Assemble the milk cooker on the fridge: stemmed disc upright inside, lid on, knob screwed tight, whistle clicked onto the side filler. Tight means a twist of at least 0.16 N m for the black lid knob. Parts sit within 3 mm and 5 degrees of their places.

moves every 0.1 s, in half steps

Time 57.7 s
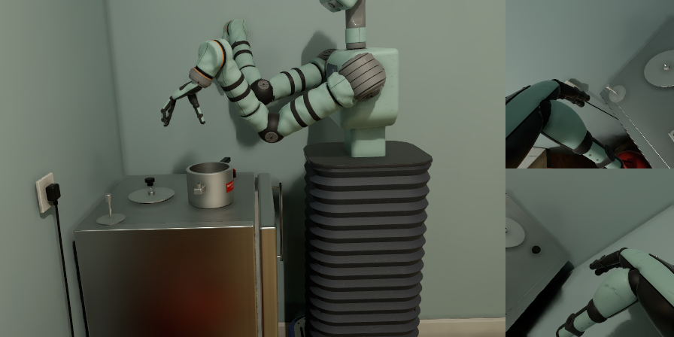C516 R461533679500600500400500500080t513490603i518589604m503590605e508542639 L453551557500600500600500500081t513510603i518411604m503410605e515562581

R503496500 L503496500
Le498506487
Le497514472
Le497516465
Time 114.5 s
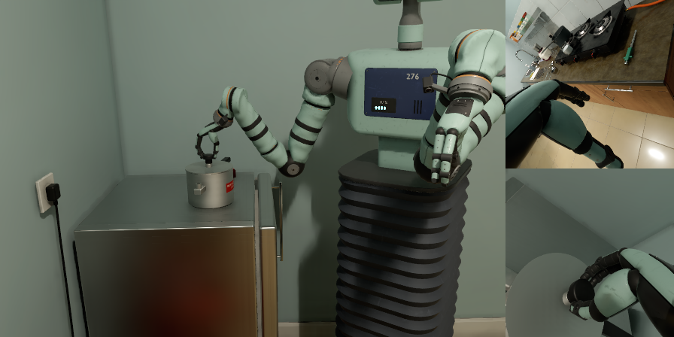C516 R463586597500600499409500542027t513518605i521558605m506559605e530597606 L578551423500600500557500582081t513510603i518411604m503410605e599565484

R502502499503546500500t500505499i500498499m500498499
R503502500502516499500t499500500i500501500m500501500e500502466
R504500502500502500500t500499500i500501500m500501500
R503498500500490500500t500498500i500502500m500502500
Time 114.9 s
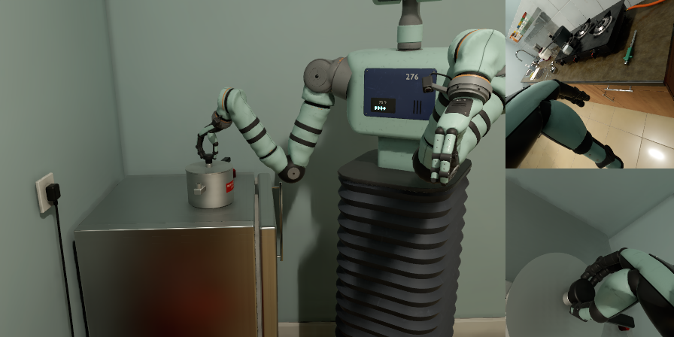C516 R463586597500600499419500558031t512516604i521560605m506561605e529598593 L578551424500600500557500582081t513510603i518411604m503410605e599565484

R503496500502464499500t500498500i500502500m500502500
R501494502500438500500t500495500i500506500m500505500
R501494502500412500500t501496500
R504494502500394500500t501498500i499504500
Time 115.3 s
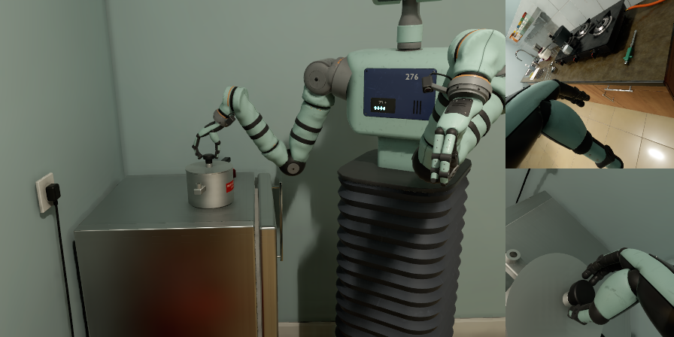C516 R463586596501600501400501508040t512512604i521565605m506565605e531597609 L578551423500600500557500582081t513510603i518411604m503410605e599565484

R506494501498386501500i499501500
R506496501497384500500e503470572
R503496500497384500500e484470549
R502496499497384500500e467464543
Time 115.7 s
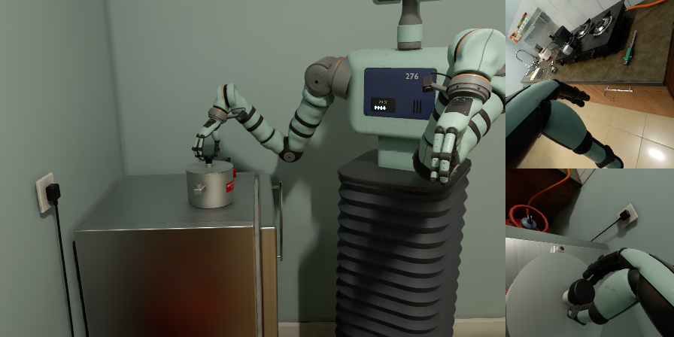C516 R464586596501600501431501428041t513512604i520566605m506566605e531590627 L578551424500600500557500582081t513510603i518411604m503410605e599565484

R503496500497384500500
R502494503497388500500t500503500i500498500m500498500e449446542
R502494503498402501500t500505500i500495500m500495500
R503494500498420501500t500505500e459444535
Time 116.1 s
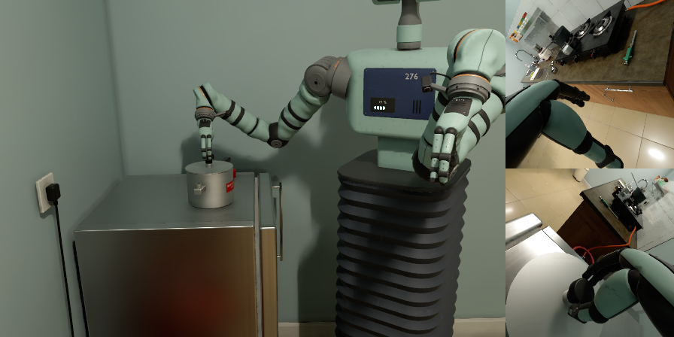C516 R463586597500600501496501400036t513514605i520564605m506564605e521579636 L578551424500600500557500582081t513510603i518411604m503410605e599565484

R503494500499454498500t500505500i500496500m500495500
R503496500500484500500t500504500i500496500m500495500
Rt500499500i500496500m500498500
R503496500500508500500t500505499i500498500
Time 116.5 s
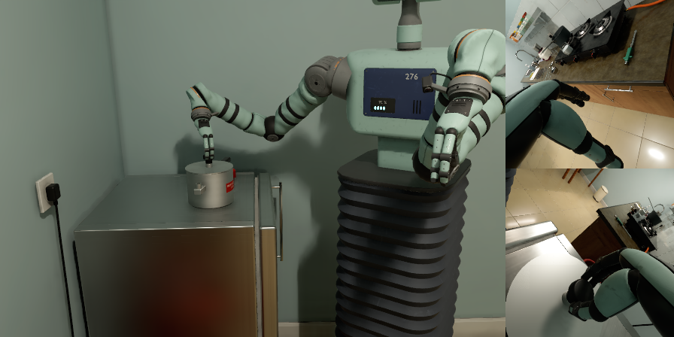C516 R464585596500600500518500402030t513516605i520560605m505560605e518574639 L578551423500600500557500582081t513510603i518411604m503410605e599565484

R503498500500536500500t500513497i499496499m500496498
R503502500500566500500t501518496i499494499m500494498
R503502500500590500500e552554472
R503502500500608500500t503517496i499493498m499493498
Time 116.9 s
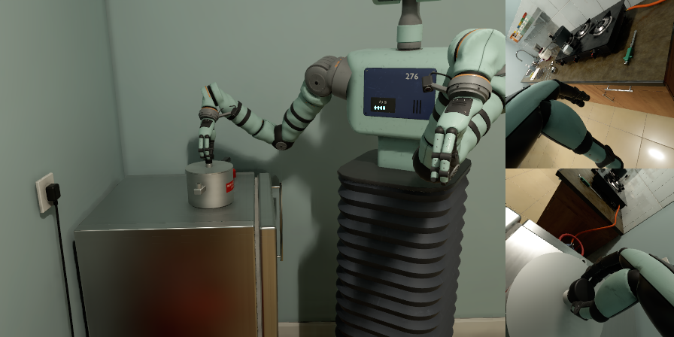C516 R464586597501600500462501408028t511519604i520559605m506560605e525581636 L578551424500600500557500582081t513510603i518411604m503410605e599565484

R502504499500614500500m499492498e553554461
R502502499501614502500e542546455
R500502500500616500500e528536457
R500502500498616501500e510528453
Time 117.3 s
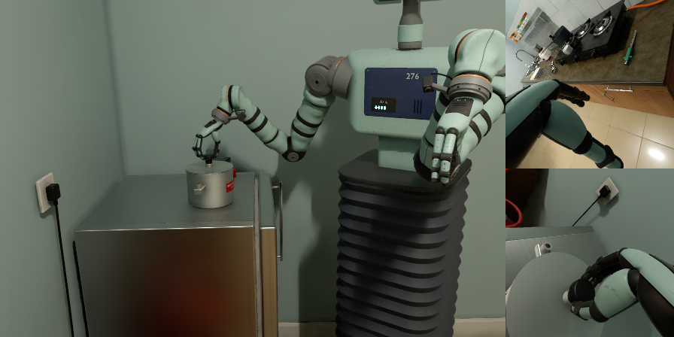C516 R463586597501600500404501471028t512518604i520559605m505559605e534590628 L578551423500600500557500582081t513510603i518411604m503410605e599565484

R503502500501614502500e491530433
R500502500501612502500e479538382
R500502500500600500500
R502500499500580500500t502513497i499494499m500495498e485518360
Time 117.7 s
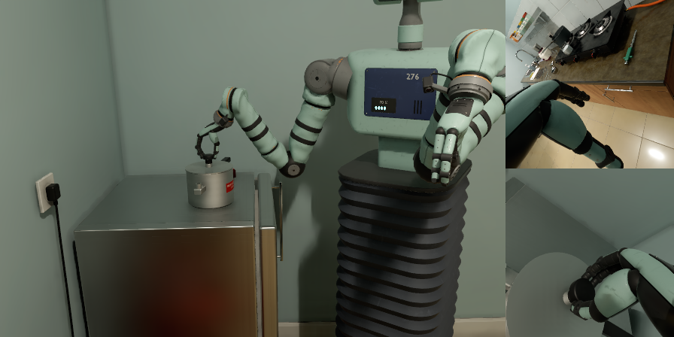C516 R463586597500600499412500548028t512519604i520559605m505559605e530597605 L578551423500600500557500582081t513510603i518411604m503410605e599565484

R502500499503546500500t501504500i500498500m500498500
R503502500502516499500t501499500i500501500m500501500
R501500502502502499500i500501500m500501500
R501496502502490499500t501498500i500502500m500501500e502500499
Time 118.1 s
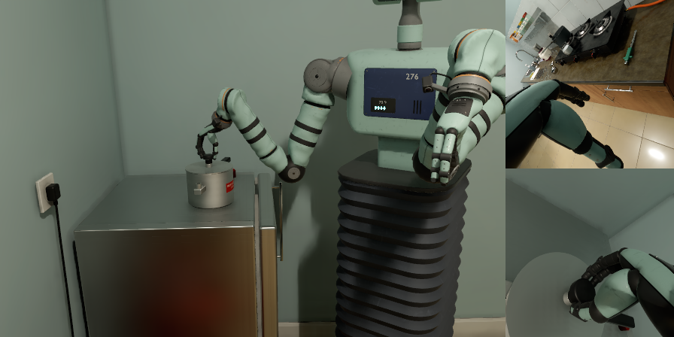C516 R463586597500600500419500558031t512516604i520561605m505561605e529598594 L578551424500600500557500582081t513510603i518411604m503410605e599565484

R503492500500464500500t501498500i500503500m500502500
R502490499500438500500t500497500i500504500m500504500
R501490502501412502500i500502500m500503500e511490608
R504494502500394500500t500498500i500501500m500503500e516480624
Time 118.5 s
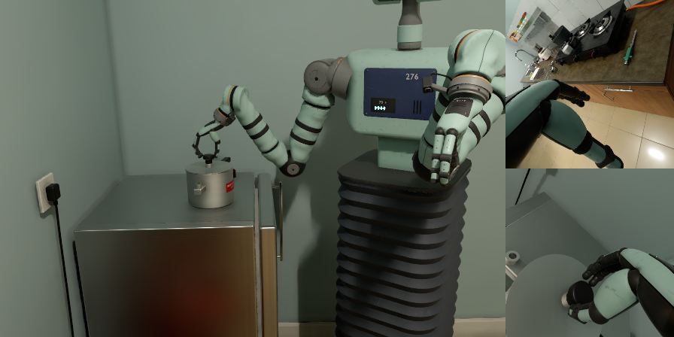C516 R463585596500600501400500508038t512514604i520564605m505564605e531597607 L578551423500600500557500582081t513510603i518411604m503410605e599565484

R507496503499386498500i500501500e510474599
R504496502497384500500e497472571
R503496500497384500500e483470555
R502496499498384501500i500501500
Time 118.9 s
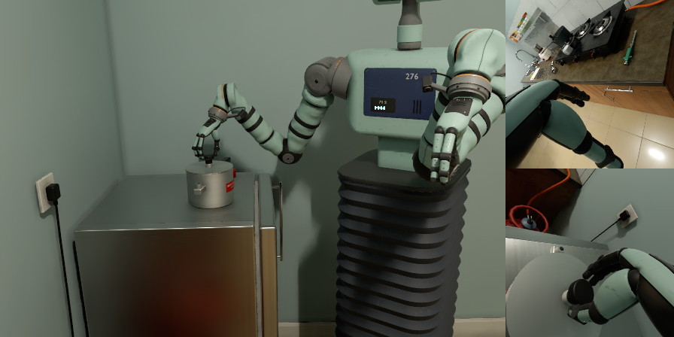C516 R464585597500600501431501428039t513513604i520565605m505566605e531591625 L578551424500600500557500582081t513510603i518411604m503410605e599565484

R502496499498384501500e458454551
R504494502497388500500t500503500i500498500m501497500e448446545
R502494503497400500500t500505500i500495500m501495500e452436550
R502494503499420498500t500505500
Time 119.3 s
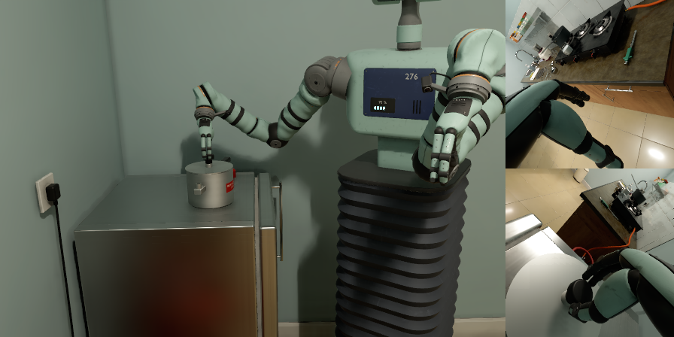C516 R463585596500600500497500400035t513515604i520563605m506563605e521579636 L578551424500600500557500582081t513510603i518411604m503410605e599565484

R504496502500456500500t500504500i500496500m500495500e477460526
Rt500504500i500496500m500495500
Rt500502500i500499500m500499500
Rt500508499i500497500m500497499
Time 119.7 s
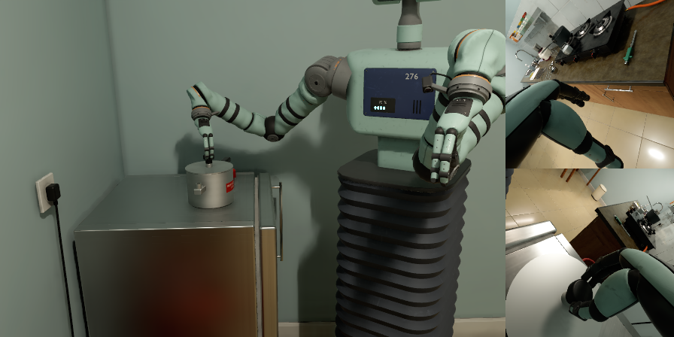C516 R464585597500600500516500401030t513517605i520560605m506560606e518574639 L578551423500600500557500582081t513510603i518411604m503410605e599565484

R503496500t501515497i499495499m499495498
Rt502519495i499492498m499492497
Rt502523493i499490497m499490496
Ri499489497m500489496
R503498500500502500500t502524492i498487497m500487496
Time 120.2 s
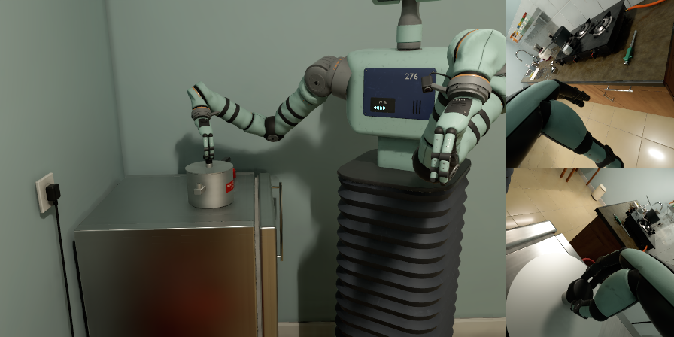C516 R464585597500600500516500401027t513520604i520560605m505559605e518574639 L578551424500600500557500582081t513510603i518411604m503410605e599565484

R503498500500504500500
R503504500500512500500
R503510500500522500500
R503514500500538500500
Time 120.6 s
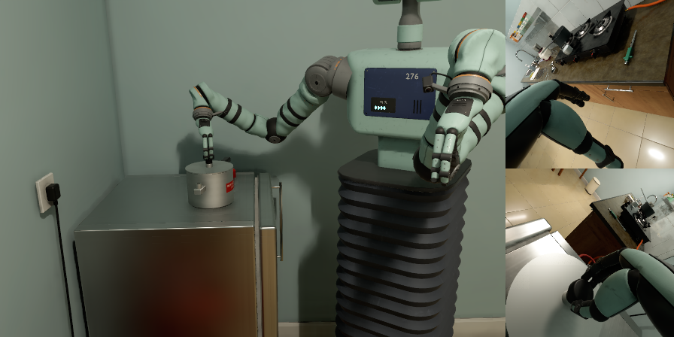C516 R464585597500600500506500400026t512519604i520559605m505559605e520576638 L578551424500600500557500582081t513510603i518411604m503410605e599565484

R502518499500552500500e536546474
R500518500502560499500e538548470
R500516503500560497500e539542472
R500516503499556498500e536536471
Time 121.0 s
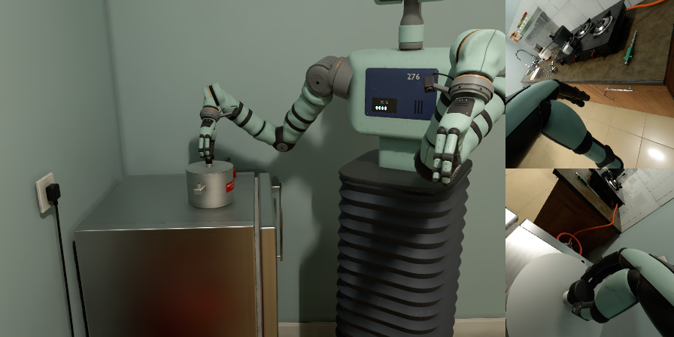C516 R464585596500600500464500407026t510519604i520558605m505558605e526583634 L579551423500600500557500582081t513510603i518411604m503410605e599565484

R498516501500550500500e533532474
R500516503502548499500e528530474
R500516503500548497500e526528474
R497516502499548498500e524526472
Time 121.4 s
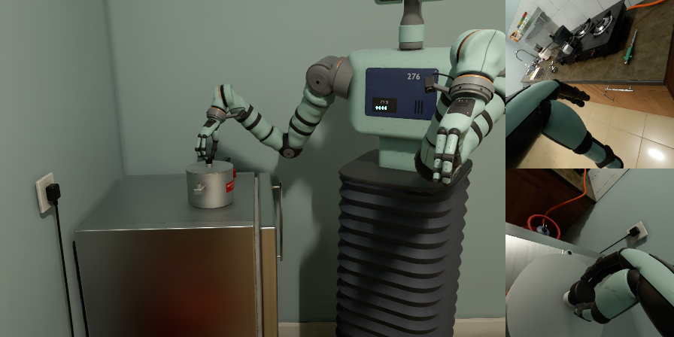C516 R464586596499600500433500426026t507519604i520557605m505559605e531588630 L579551423500600500557500582081t513510603i518411604m503410605e599565484

R498516504499550498500e524524472
R498516504500550497500e520522473
R496516505502548499500e517520473
R497514507500550500500e516520471
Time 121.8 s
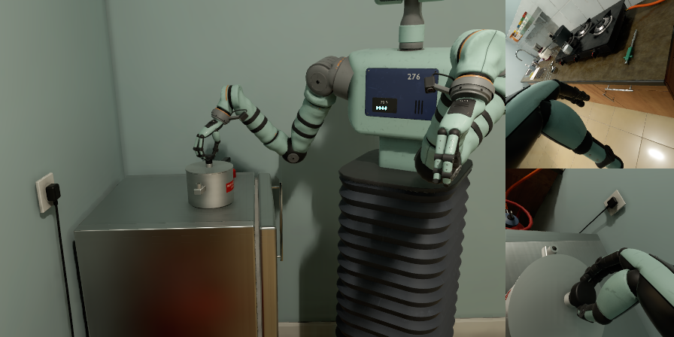C516 R464586596499600500411499455025t503520603i520556604m506559605e534591626 L579552423500600500557500582081t513510603i518411604m503410605e599565484

R497514507499550498500e512518469
R497514507500550497500e509516469
R499514506500546497500e507514468
R499514506499528498500
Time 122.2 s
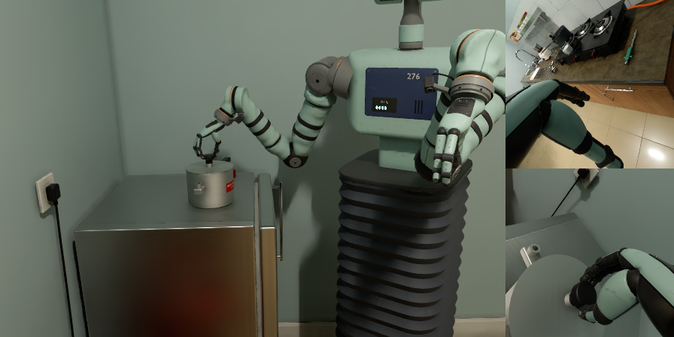C516 R464586596499600500401499489024t501520603i520555604m506559605e534594620 L579552423500600500557500582081t513510603i518411604m503410605e599565484

hold
R499514506500504497500
hold
hold
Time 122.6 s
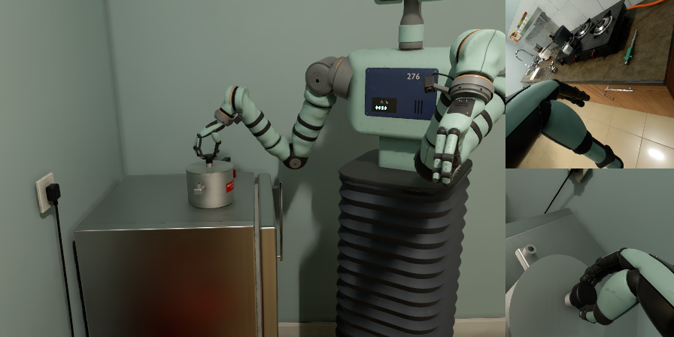C516 R464586596499600500400499493024t500520602i520555604m506559605e534594619 L579551423500600500557500582081t513510603i518411604m503410605e599565484

R499514506499518498500
R499516506499530498500
R499516506500532497500
R500514507500530497500
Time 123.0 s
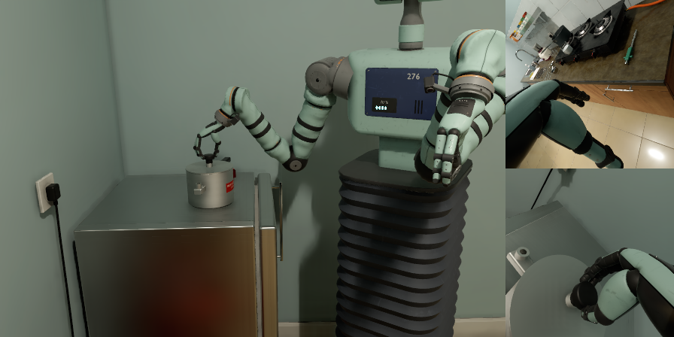C516 R464586596499600500400499509023t498521602i520554604m506560605e533595615 L579552423500600500557500582081t513510603i518411604m503410605e599565484

R502514506500526497500
R502514506500522497500
R502514506499514498500t518522495i498494498
hold
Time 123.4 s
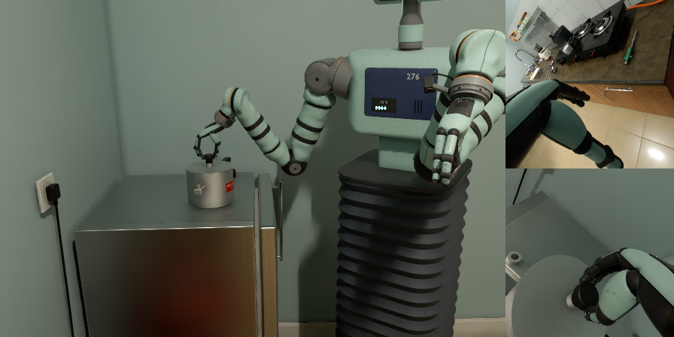C516 R463586596499600500402499521021t495523601i521553604m506560605e533597610 L578552423500600500557500582081t513510603i518411604m503410605e599565484

hold
R501510509500492497500t510511499i499497499m499493498
R501508509500482497500t500499500i500499500m500499500
R500506507502482499500t500499500i500501500m500501500
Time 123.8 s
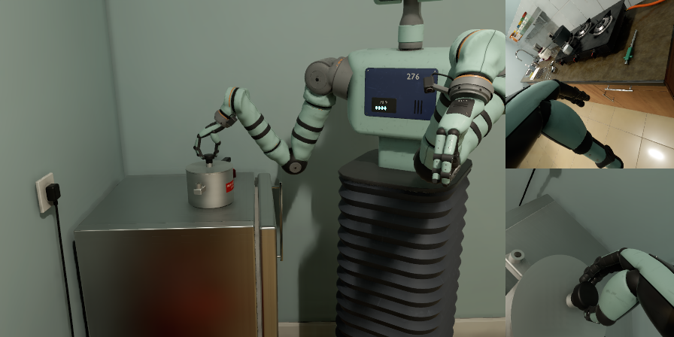C516 R464586596499600500401499514022t495522601i521554603m506561605e533596612 L578552423500600500557500582081t513510603i518411604m503410605e599565484

R500502507502482499500t500499500i499501500m500501500
R502494506499486498500t500499500i499502500m500502500
R504488505t500498500i499502500m500503500
R505482511500498500500t507490502i500509501m500508500
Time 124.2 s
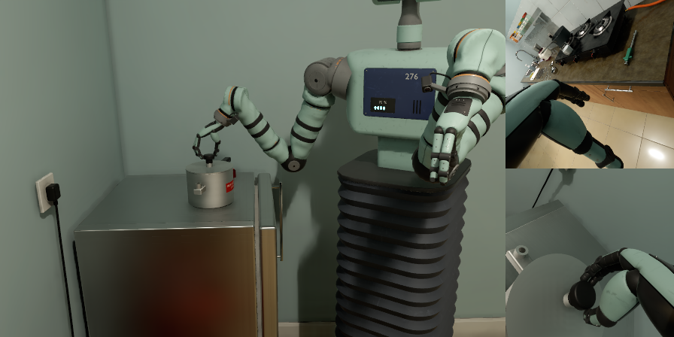C516 R463586597500600500400500505027t494520601i521557604m506562605e533595615 L578551424500600500557500582081t513510603i518411604m503410605e599565484

R508478521500500500500t512491503i500512501m499506500
R515482551500504500500t513494503i499511501m499503500
R521492581500508500500t510502502i499500501m499496500
R526504600500510500500t507503501
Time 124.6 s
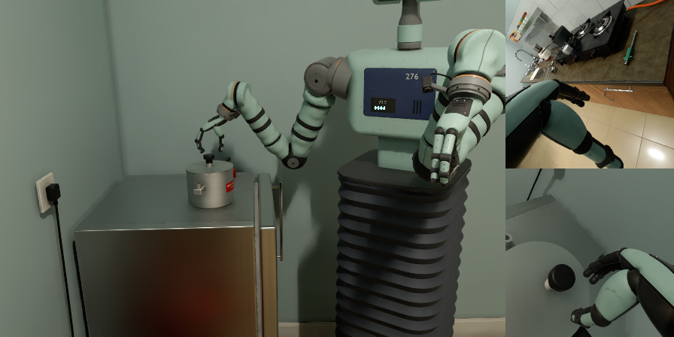C516 R466583608500600500400500507043t508512604i520568605m505567605e535594621 L578551423500600500557500582081t513510603i518411604m503410605e599565484

R526514607500510500500e552500531
R526522607500508500500e553502518
R527526606503508500500t501501500e552502517
R526532604503510500500e549500514
